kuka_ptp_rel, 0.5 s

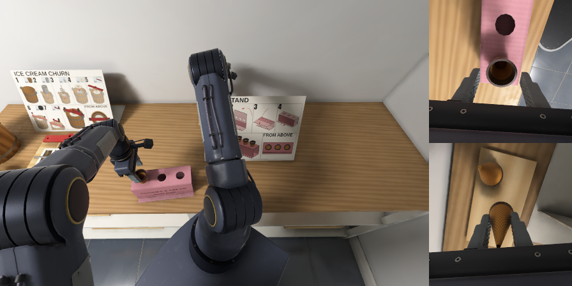R joints 34 50 -31 59 2 55 75, 408 -668 915, -8 -14 -99, -82 58 -1, 29. L joints -56 67 -23 73 11 58 80, 426 -165 959, -5 -2 -100, -68 73 2, 60. Torso joints 590. Base. Head -55 55. Camera 15 -63 1594, 33 -47 -82, -82 -57 0

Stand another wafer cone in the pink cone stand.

R: PTP_REL {A1 8.40, A2 -13.91, A3 11.55, A4 -2.81, A5 13.46, A6 18.68, A7 -14.46}
R: GRIP(29.1)
L: PTP_REL {A1 15.40, A2 -3.45, A3 10.50, A4 -6.92, A5 13.38, A6 10.01, A7 -6.79}
